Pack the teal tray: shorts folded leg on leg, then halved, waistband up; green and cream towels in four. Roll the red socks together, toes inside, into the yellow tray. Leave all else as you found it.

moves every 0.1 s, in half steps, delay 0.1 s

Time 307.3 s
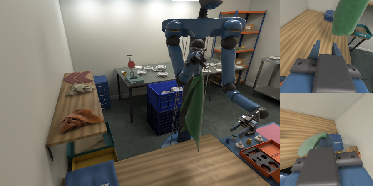C526 R572567434478551417427435478003e578606522 L640657431414531459457500590042e677631534

R503500505514494534500
R504500502516496532500
R504500502518494531500
R503500505518494531500
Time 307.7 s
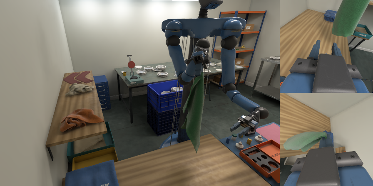C526 R573568434469553421447421467003e582605522 L640657431414531459457500590042e677631534

R502498503516494532500
R504498502515494531500
R504500502515494531500
R504498502516494532500
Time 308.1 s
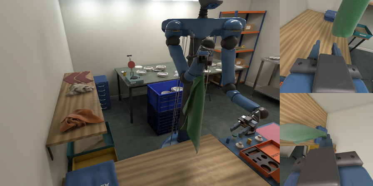C526 R573568435459554426469416455003e585603521 L640657431414531459457500590042e677631534

R502498503516494532500
R502498503516494532500
R504498502516494532500
R504496502517494530500
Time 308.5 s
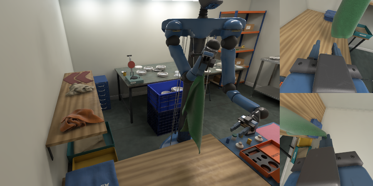C526 R574568435449552431493417444003e589602521 L640657431414531459457500590042e677631534

R504498502520494528500
R504500502523494525500
R502502503527496523500
R502500503528496522500
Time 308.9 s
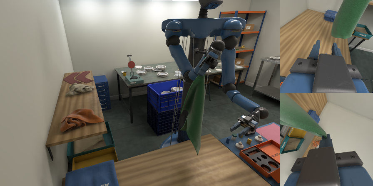C526 R575567435442551437512428432003e592600521 L640657431414531459457500590042e677631534

R504498502528494522500
R505500504528494522500
R503500505528496522500
R502500503528496522500
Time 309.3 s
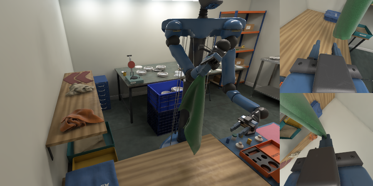C526 R575568436435553446525448419003e594596519 L640657431414531459457500590042e677631534

R502498503528496522500
R502498503528494522500
R504498502528494522500
R504498502527496523500
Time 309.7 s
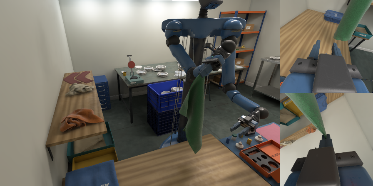C526 R576568436427552455536472411003e597593517 L640657431414531459457500590042e677631534

R502498503526496522500
R501498502522496516500
R501498502518496513500
R501498502509498506500
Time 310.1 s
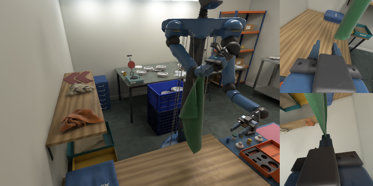C526 R576567437421548461541494409003e599590516 L640657431414531459457500590042e677631534

hold
hold
hold
hold
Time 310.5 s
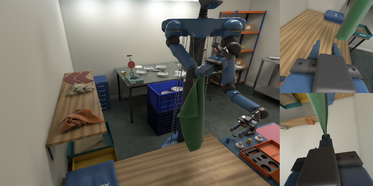C526 R576567437421548462542497409003e599590516 L640657431414531459457500590042e677631534

hold
hold
hold
hold
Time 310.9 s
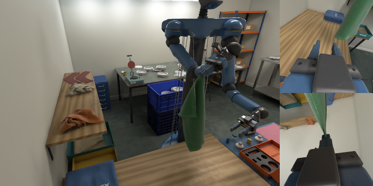C526 R576567437421548462542497409003e599590516 L640657431414531459457500590042e677631534

hold
hold
hold
hold
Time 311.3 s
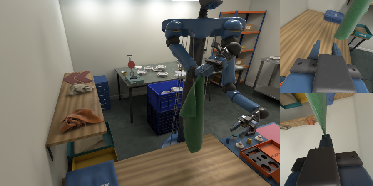C526 R576567437421548462542497409003e599590516 L640657431414531459457500590042e677631534

hold
hold
hold
hold
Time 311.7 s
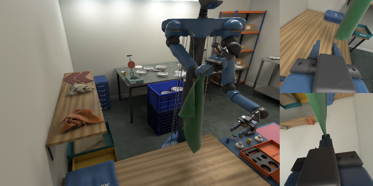C526 R576567437421548462542497409003e599590516 L640657431414531459457500590042e677631534

hold
hold
hold
hold
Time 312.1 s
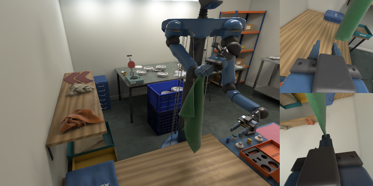C526 R576567437421548462542497409003e599590516 L640657431414531459457500590042e677631534

hold
hold
hold
hold
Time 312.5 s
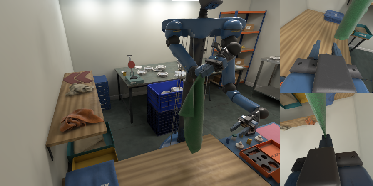C526 R576567437421548462542497409003e599590516 L640657431414531459457500590042e677631534

hold
hold
hold
hold
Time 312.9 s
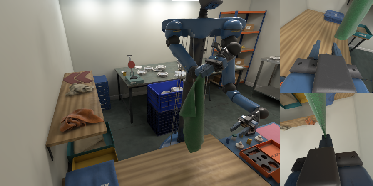C526 R576567437421548462542497409003e599590516 L640657431414531459457500590042e677631534

hold
hold
hold
hold
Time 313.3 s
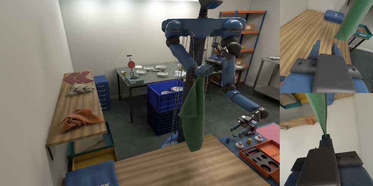C526 R576567437421548462542497409003e599590516 L640657431414531459457500590042e677631534

hold
hold
hold
hold
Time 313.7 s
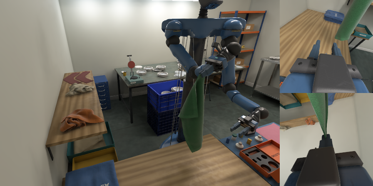C526 R576567437421548462542497409003e599590516 L640657431414531459457500590042e677631534

hold
hold
hold
hold
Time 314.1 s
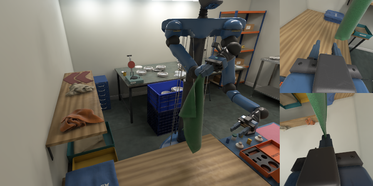C526 R576567437421548462542497409003e599590516 L640657431414531459457500590042e677631534

hold
hold
hold
hold
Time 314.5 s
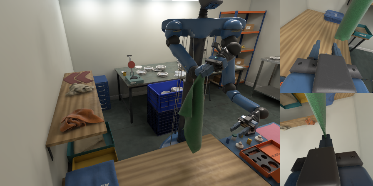C526 R576567437421548462542497409003e599590516 L640657431414531459457500590042e677631534

hold
hold
R500500500501500502500
hold
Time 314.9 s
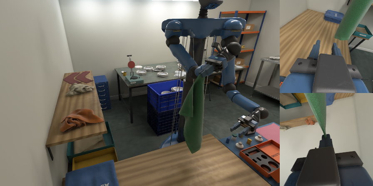C526 R576567437421548462542497409003e599590516 L640657431414531459457500590042e677631534

hold
hold
hold
hold
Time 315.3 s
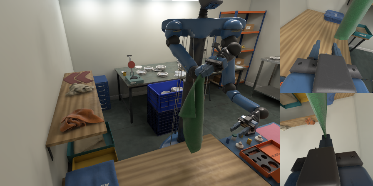C526 R576567437420547462542497409003e599590516 L640657431414531459457500590042e677631534

hold
hold
hold
hold
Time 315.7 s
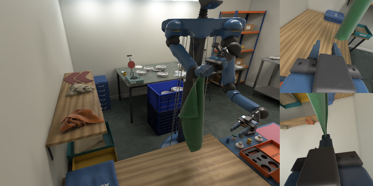C526 R576567437420547462542497409003e599590516 L640657431414531459457500590042e677631534

hold
hold
hold
hold
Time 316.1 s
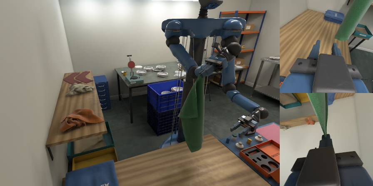C526 R576567437420547462542497409003e599590516 L640657431414531459457500590042e677631534

hold
hold
hold
hold
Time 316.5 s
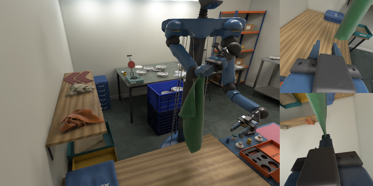C526 R576567437420547462542497409003e599590516 L640657431414531459457500590042e677631534

hold
hold
hold
hold
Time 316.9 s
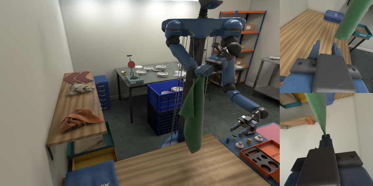C526 R576567437420547462542497409003e599590516 L640657431414531459457500590042e677631534

hold
hold
hold
hold
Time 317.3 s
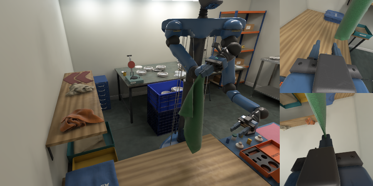C526 R576567437420547462542497409003e599590516 L640657431414531459457500590042e677631534

hold
hold
hold
hold
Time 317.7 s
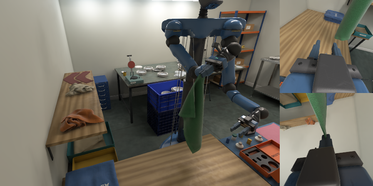C526 R576567437420547462542497409003e599590516 L640657431414531459457500590042e677631534

hold
hold
hold
hold
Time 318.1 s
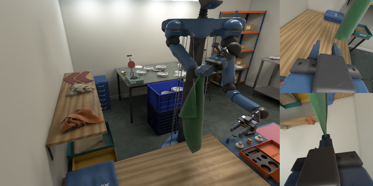C526 R576567437420547462542497409003e599590516 L640657431414531459457500590042e677631534

hold
hold
hold
hold
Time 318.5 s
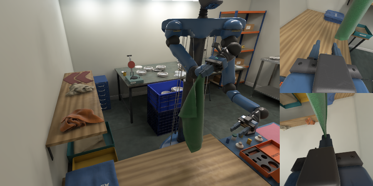C526 R576567437420547462542497409003e599590516 L640657431414531459457500590042e677631534

hold
hold
hold
hold
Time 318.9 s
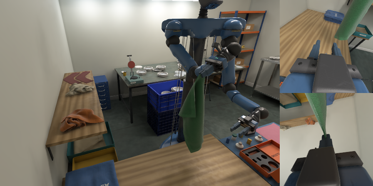C526 R576567437420547462541497409003e599590516 L640657431414531459457500590042e677631534

hold
hold
hold
hold
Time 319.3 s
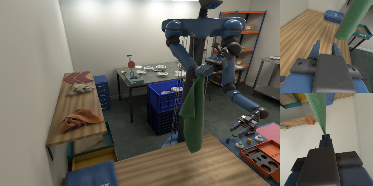C526 R576567437420547462542497409003e599590516 L640657431414531459457500590042e677631534

hold
hold
hold
hold
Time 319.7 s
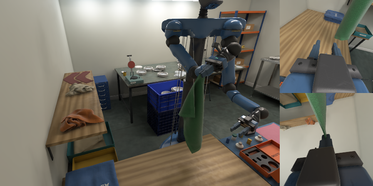C526 R576567437420547462542497409003e599590516 L640657431414531459457500590042e677631534

hold
hold
hold
hold
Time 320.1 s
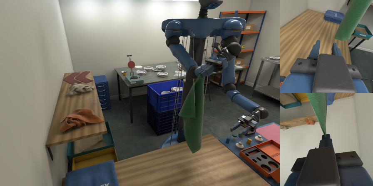C526 R576567437420547462542497409003e599590516 L640657431414531459457500590042e677631534

hold
hold
hold
hold
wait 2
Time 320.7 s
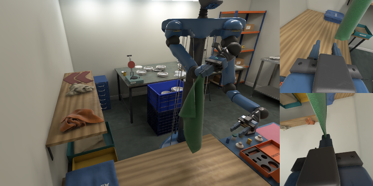C526 R576567437420547462542497409003e599590516 L640657431414531459457500590042e677631534

hold
hold
hold
hold
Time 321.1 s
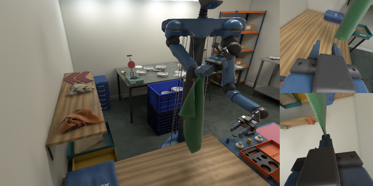C526 R576567437420547462542497409003e599590516 L640657431414531459457500590042e677631534

hold
hold
hold
L493498512502494499500
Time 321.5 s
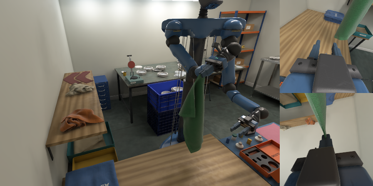C526 R576567437420547462542497409003e599590516 L640657431414531459457500590042e677631534

L484500522504488495503
R499498503 L474500533505480492500
L465498542506476491504
L462496544508474490500
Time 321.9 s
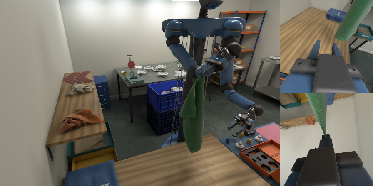C526 R576567436420547462541497409003e599590516 L636658435419535453449499586042e675634542

L462494541508472490504
L462494541509472492500
L463494538509474492500
L462492536508474490500
